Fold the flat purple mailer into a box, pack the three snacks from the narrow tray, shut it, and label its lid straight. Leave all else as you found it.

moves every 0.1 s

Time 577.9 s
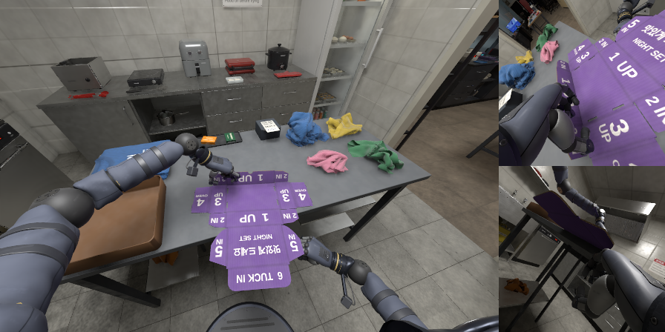C544 R537669307431564534443423528009t517530606i518564608m506543574r490540566l479539559e601620221 L474630357499600499401498485030t516484607i516422608m506456574r490460566l479461560e401578296

R450501502500507500500e479511493 L494521494501511499500
R451501502500507500500 L497524497501505500500
R465500502 L500525499500502500500e503508498
R485499501500502500500 L500525500
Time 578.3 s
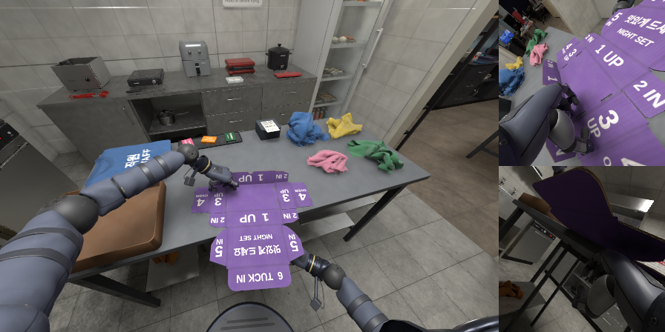C544 R520670309434564539445423533009t517530606i518564608m506543574r490540566l479539559e592625218 L473641355499600500400499493030t516484607i516422608m506456574r490460566l479461560e402583295

L499527500
R501500499500500500500 L497531499
L496529499
L496529499
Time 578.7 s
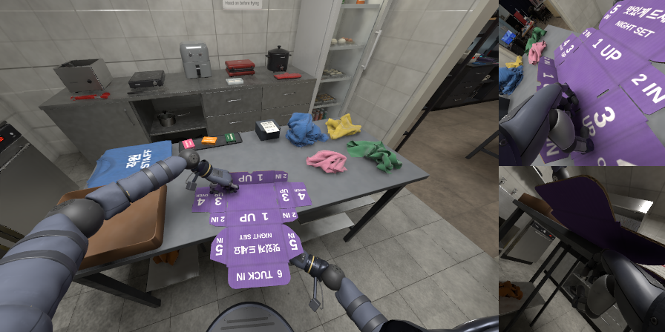C543 R519670310434564540445423532009t517530606i518564608m506543574r490540566l479539559e591625220 L472645358500600502400500492029t516482606i516421606m506456574r490460566l479461560e403586297

L497529499t500502501i500501502
Li500502502
Lt500503501
Li500502503
R500502505
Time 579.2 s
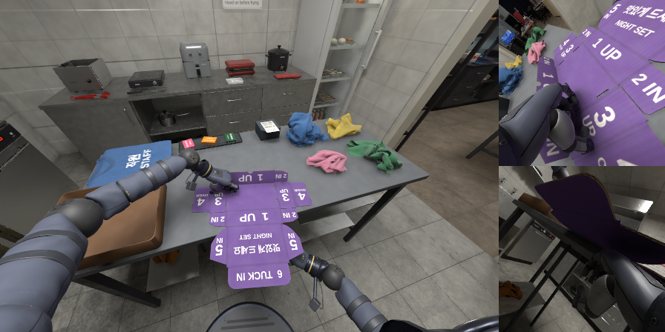C543 R519669309434564539445423532009t517530606i518564608m506543574r490540566l479539559e591625220 L472644358499600502400499492029t516482606i516421606m506456574r490460566l479461560e403586296

R500502506 Lt500504502
R499503507 Lt499504502i499502504
R499503507
hold
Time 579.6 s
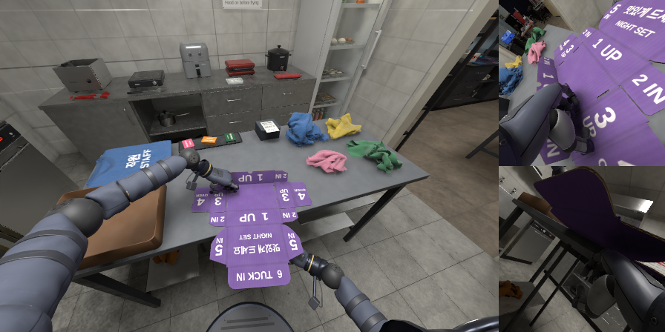C543 R519670310434564539445423533009t517530606i518564608m506543574r490540566l479539559e590626221 L472644358499600502400499492029t516484607i516423607m506456574r490460566l479461560e402586297

hold
hold
Re497501498
Re488503494
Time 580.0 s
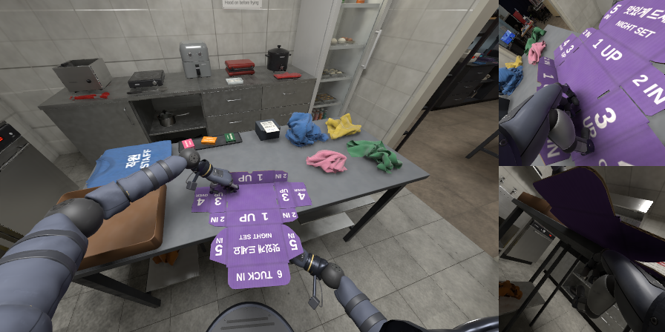C543 R519670310434564539445423532009t517530606i518564608m506543574r490540566l479539559e589626221 L472644358499600502400500492029t516484607i516423607m506456574r490460566l479461560e402586297

Re480506491 Li499500504
Re477507491
R497496504499500499500t500503500i500498499e479505491
R491483506498500497500t501504499i501496498m500500499r500500499e493500492 Li499499504
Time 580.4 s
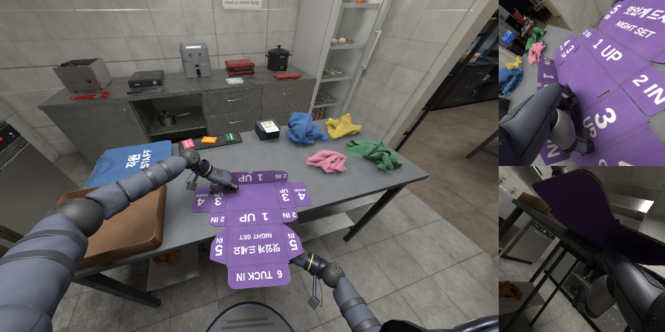C543 R518668311435565539444424533008t517531606i518563608m506543574r490540566l479539559e580629217 L472644358500600502400500492030t516484607i516423607m506456574r490460566l479461560e403586296

R487473508496500495500t500501501i500498500m500501500r499500500e510496497
R486468508496500494500t500502499i500497499e521493503
R487469510495502494500t501507497i501492497m500500498r500501498l500500498 Li499498504
R490472514494505493500t500501500i500499500m500500501r501500500l500500501
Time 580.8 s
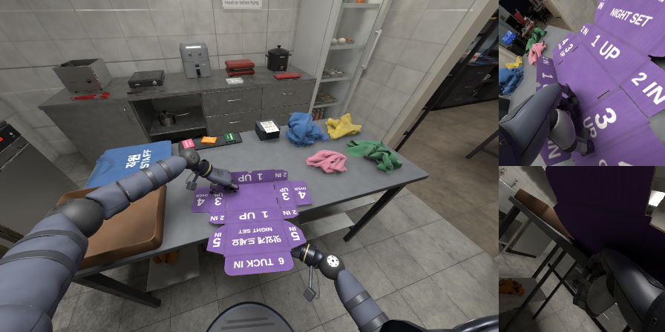C543 R513655313442573536438432539000t518536604i519557606m506544573r490540565l479539559e587626218 L472644358500600502400500492030t516485607i516424607m506456574r490460566l479461560e402586296

R493473517494506491500t501504499i501496499m500500499r500500499l500500499 Lt498502501i499497504
R495477518492506490500t499498502i499503502m500500502r500500501l500500501
R496482518491507489500m500500501e488510514
R498487518490507487500r500500501l500500501e472516512 Lt498501501i499496504
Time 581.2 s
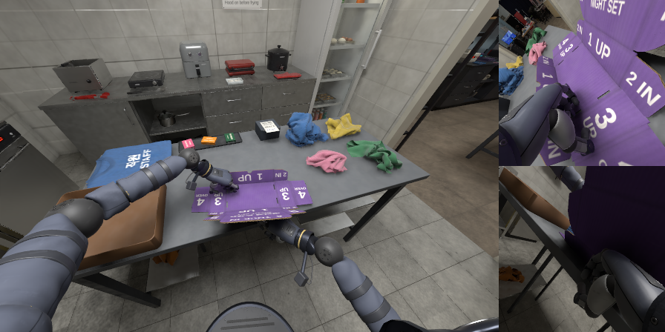C543 R511645318457584533434446551001t517535606i518559607m506543574r490540566l479539559e591626225 L472644358500600502400500492030t516485607i516423607m506456574r490460566l479461560e402586296

R499489518488507486500e465517517
R498490518488509487500e464516523
R496492518488510487500e466514528 Li499496504
R494493517487510488500e472510534
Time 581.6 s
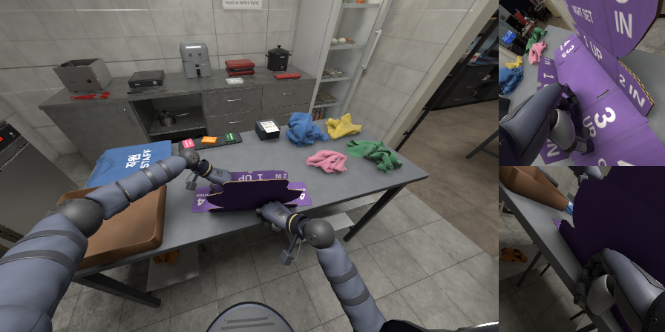C543 R511640324477595523434467568002t517534606i518560608m506544575r490540566l479539560e576633234 L472644358500600502400500492029t516483607i516422607m506456574r490460566l479461560e402586296

R492494517487510489500e479505540
R485496516488511490500e479503542
R478497515489512492500e474501542 Li499496505
R474499516489512493500e473498543
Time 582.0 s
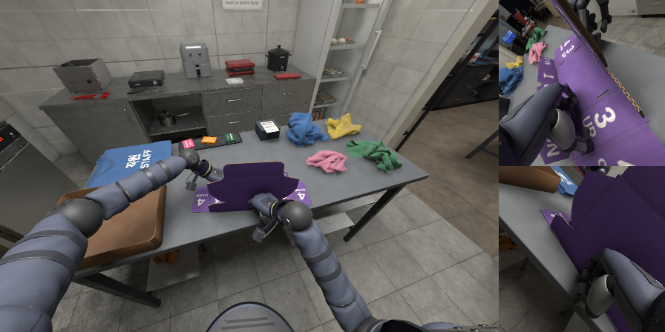C543 R505636328492599511445486582002t517534606i518559607m506544575r490540566l479539560e566635250 L472644358500600502400500492029t516483607i516422607m506456574r490460566l479461560e402586296

R475501518488511493500e475494544 Lt498503501
R479503521488509493500e479490544
R484505522489506494500i500502501e485488542
R489508520489503495500e493487536
